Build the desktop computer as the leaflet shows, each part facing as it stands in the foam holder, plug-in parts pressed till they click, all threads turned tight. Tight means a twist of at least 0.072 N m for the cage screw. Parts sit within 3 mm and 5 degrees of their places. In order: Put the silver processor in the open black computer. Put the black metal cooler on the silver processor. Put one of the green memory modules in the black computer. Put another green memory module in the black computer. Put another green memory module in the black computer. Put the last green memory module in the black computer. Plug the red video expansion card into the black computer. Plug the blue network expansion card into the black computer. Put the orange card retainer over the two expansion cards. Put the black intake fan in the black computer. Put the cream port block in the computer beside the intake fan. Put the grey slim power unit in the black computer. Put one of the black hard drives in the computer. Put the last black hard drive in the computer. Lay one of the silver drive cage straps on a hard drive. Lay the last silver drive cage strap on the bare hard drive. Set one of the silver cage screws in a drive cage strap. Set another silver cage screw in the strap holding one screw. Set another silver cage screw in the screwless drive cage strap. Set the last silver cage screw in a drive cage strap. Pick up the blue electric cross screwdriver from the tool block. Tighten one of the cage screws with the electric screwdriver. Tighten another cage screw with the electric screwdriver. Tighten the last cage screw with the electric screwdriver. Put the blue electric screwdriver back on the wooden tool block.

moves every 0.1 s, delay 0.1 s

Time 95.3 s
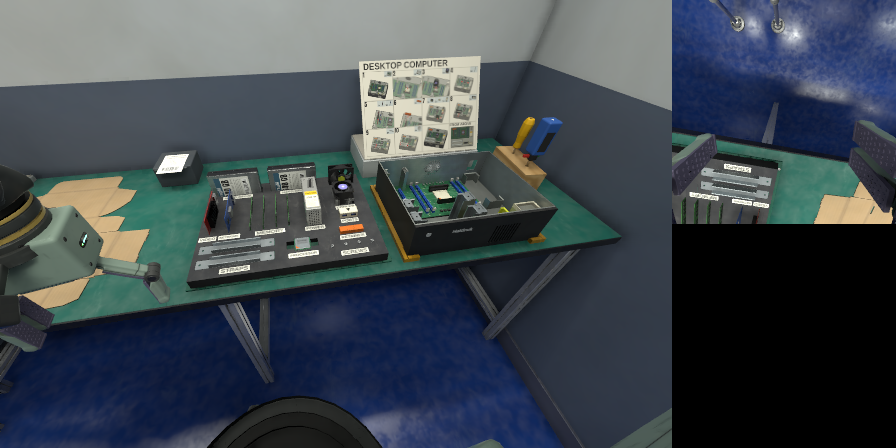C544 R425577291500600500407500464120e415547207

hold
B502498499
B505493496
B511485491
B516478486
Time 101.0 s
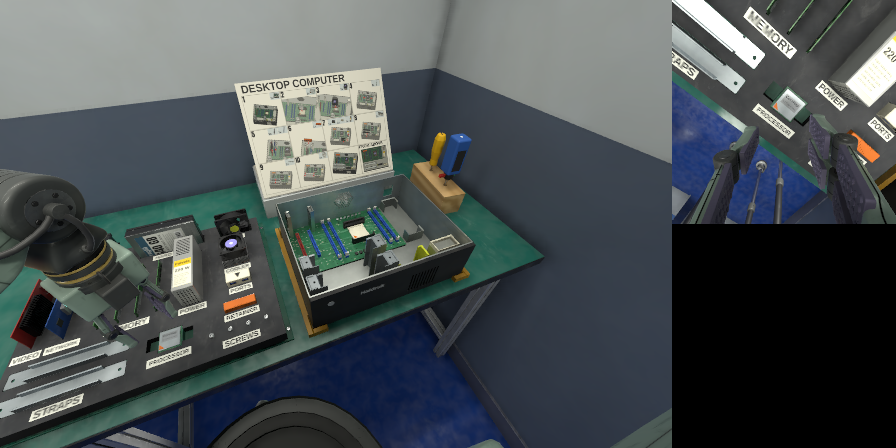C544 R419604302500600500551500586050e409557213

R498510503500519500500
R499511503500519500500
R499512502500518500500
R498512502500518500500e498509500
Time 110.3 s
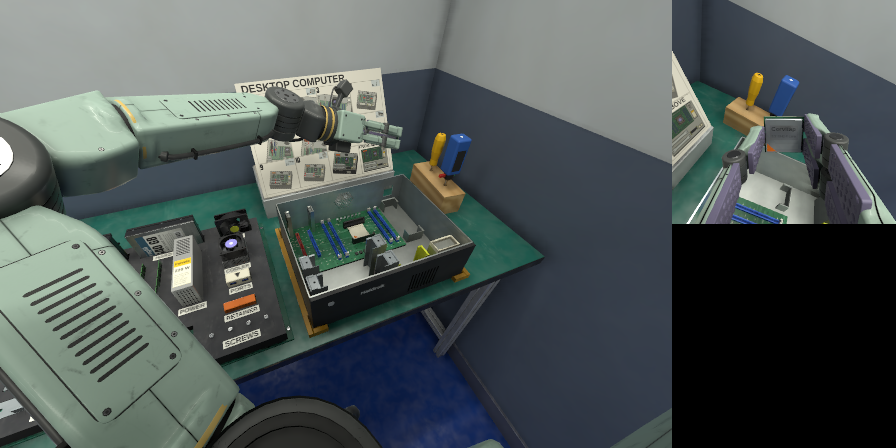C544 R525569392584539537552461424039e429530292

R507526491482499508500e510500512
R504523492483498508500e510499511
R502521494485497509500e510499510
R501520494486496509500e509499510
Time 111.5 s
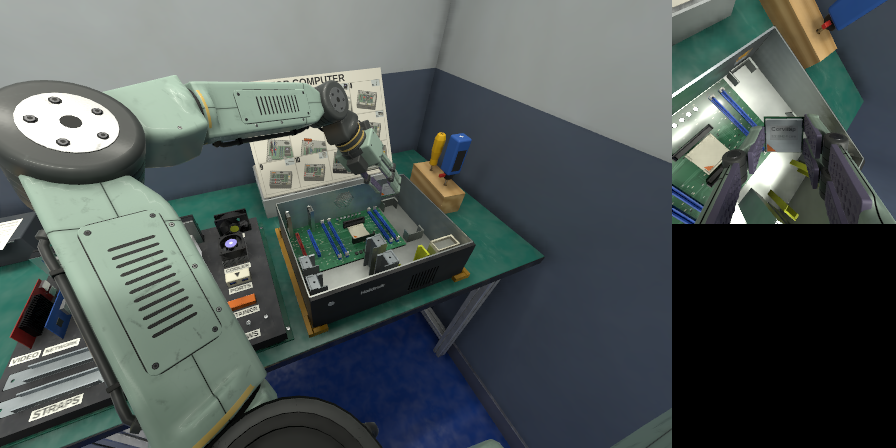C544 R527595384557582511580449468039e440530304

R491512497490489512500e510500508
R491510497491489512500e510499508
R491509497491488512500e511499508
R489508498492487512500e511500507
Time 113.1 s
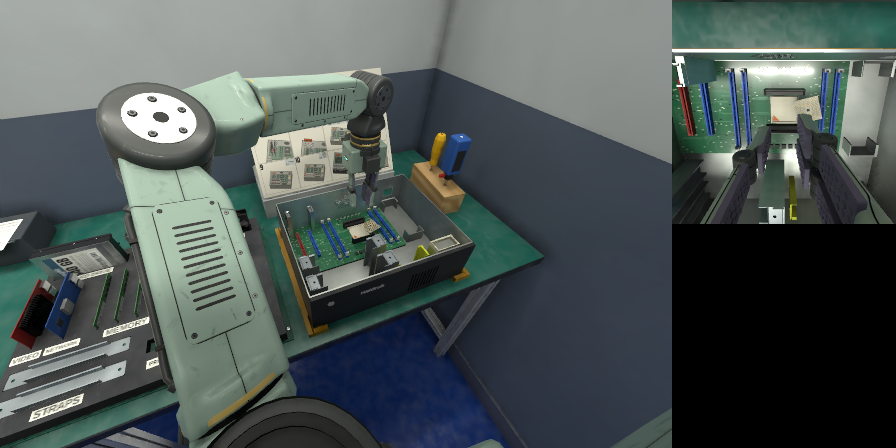C544 R512603382500600500593500536026e452533315

R504507502500497500500e499509505
R508514503500494500500e500516510
R511520504500490500500e501522513
R514526505500488500500e503529516
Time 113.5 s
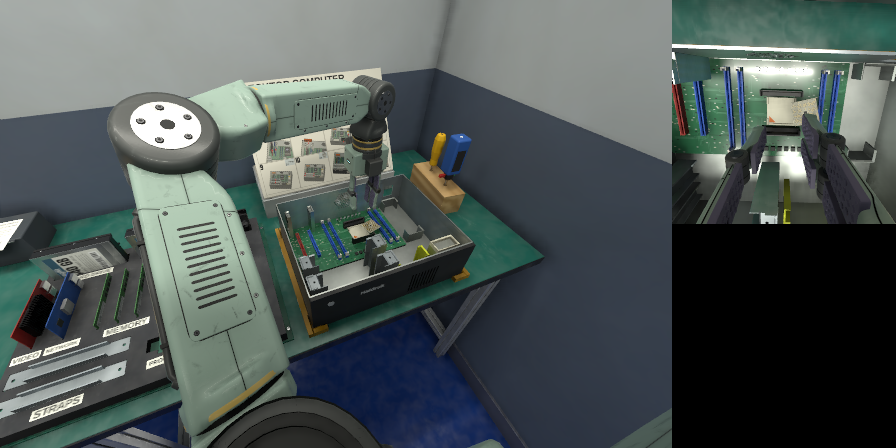C544 R514606383500600500592500540040e452537318

R516529506500488500500e504533517
R514528506500489500500e505527514
R509524503501492500500
R505521501501496500500
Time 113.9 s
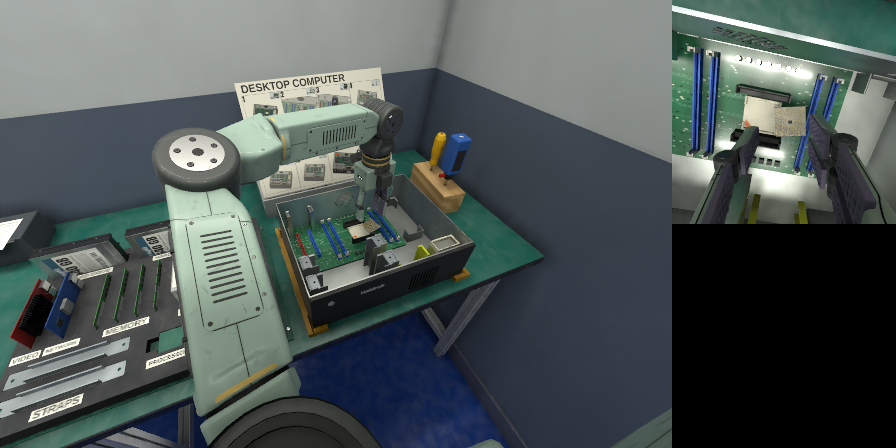C544 R520617385500600499583500555050e454549324

R503519501
R501515500
R500511500
hold
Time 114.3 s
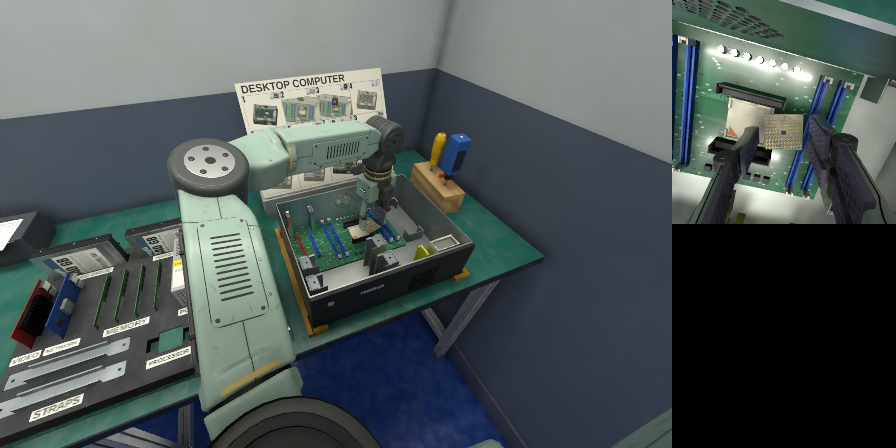C544 R522626385500600500581500558050e454553326

R500501500
R500500500500500500476
hold
hold
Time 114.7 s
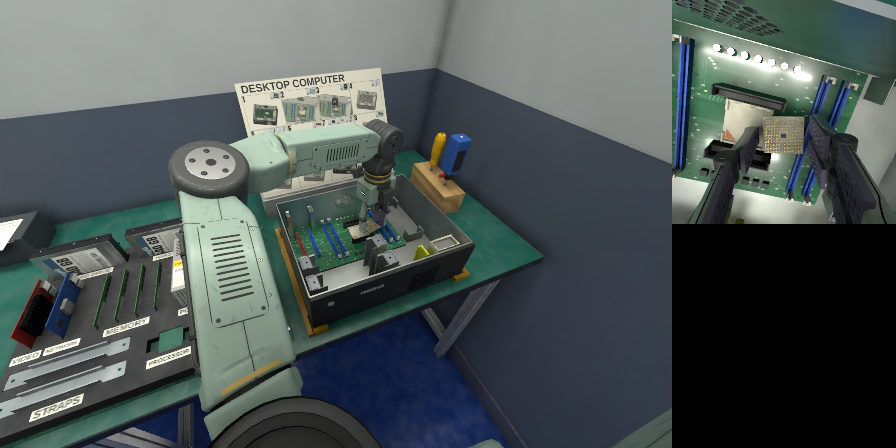C544 R521627385500600500581500558049e454554326

hold
hold
hold
hold
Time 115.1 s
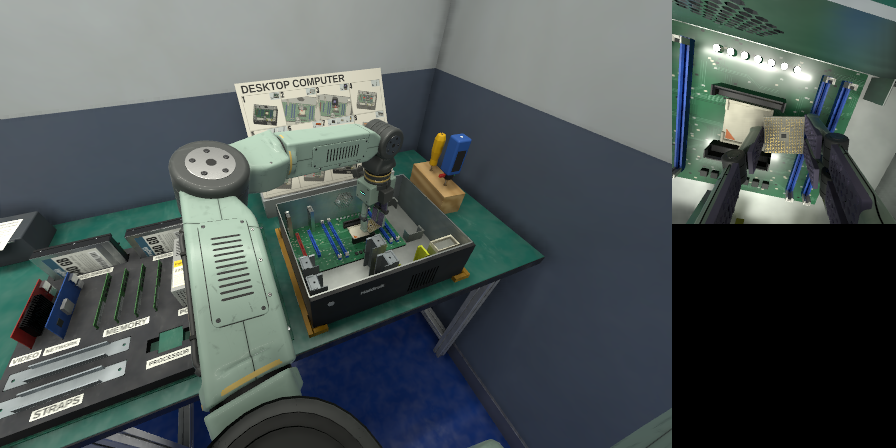C544 R522627385500600500581500558039e454554326

hold
R500493500
R499485500
R497472500500499500500
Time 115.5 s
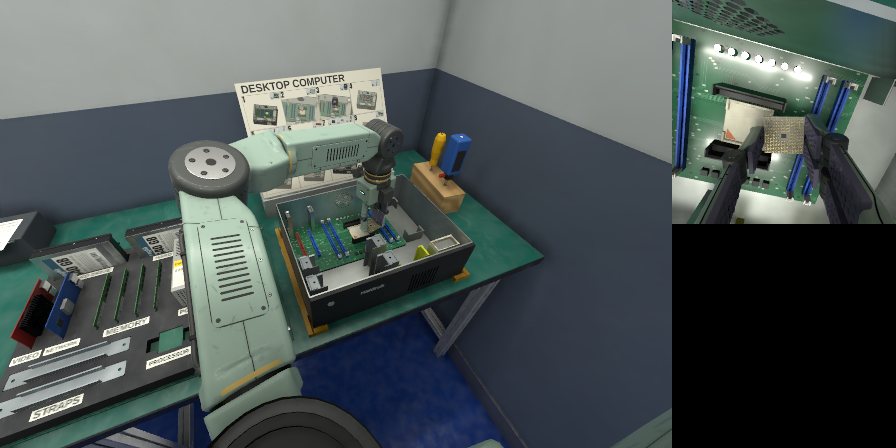C544 R521626385500600500581500558039e454553326

R492464498500498500500
R479461495500494500500e484492489
R465465493499490500500e474495484
R454472491499488500500e467499480
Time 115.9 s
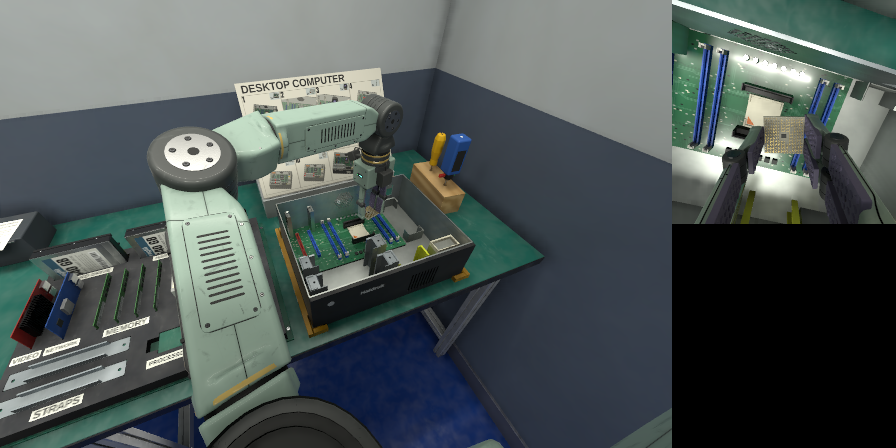C544 R517612384500600501579500562039e451548322

R449478490499487500500e465502478
R446484489500486500500e466500475
R446487490499485501500e469496472
R445489489499485501500
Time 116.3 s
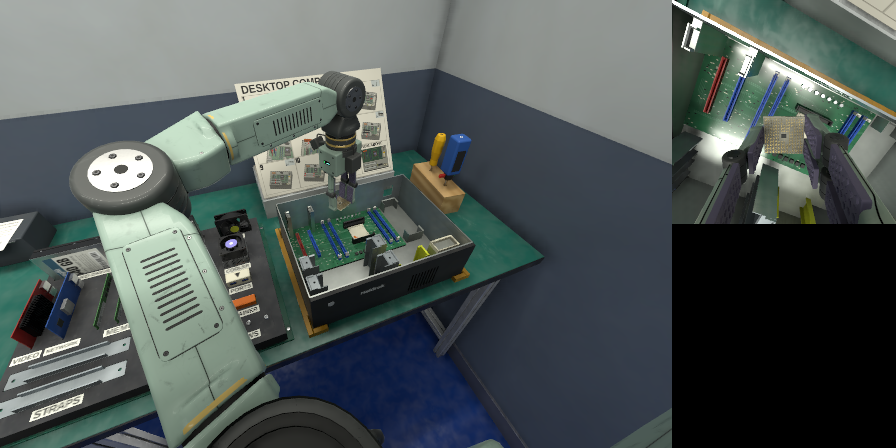C544 R497602380500600501566499575039e436548313

R445491489499485500500
R446494489500485500500
R445494489500485500500
R444495489500485501500
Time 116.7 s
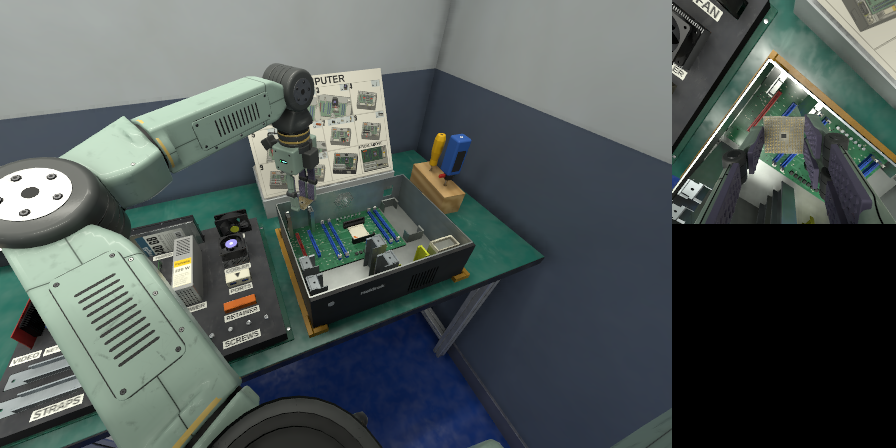C544 R473598376500600500547500588039e425546300

R445496489499485501500
R445497489499485500500
R445497489500485500500
R445498489500485500500
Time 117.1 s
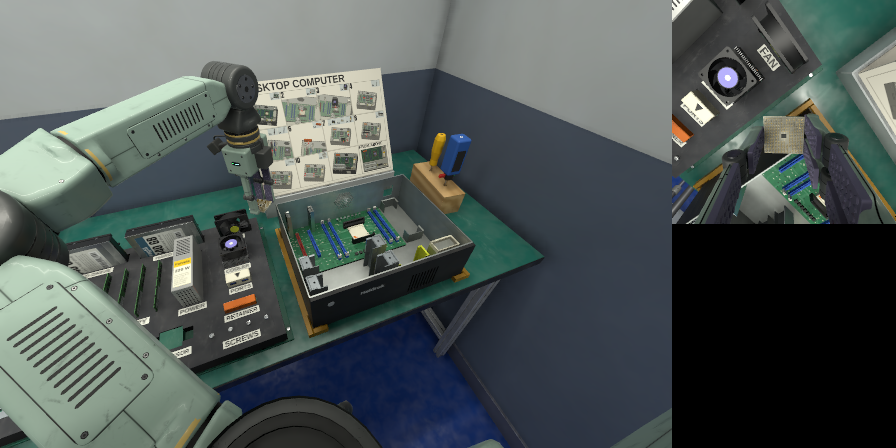C544 R449596371500600500527500596039e417545287

R444498489500485501500
R445498489500485501500
R446498489500485501500
R445499489500485500500
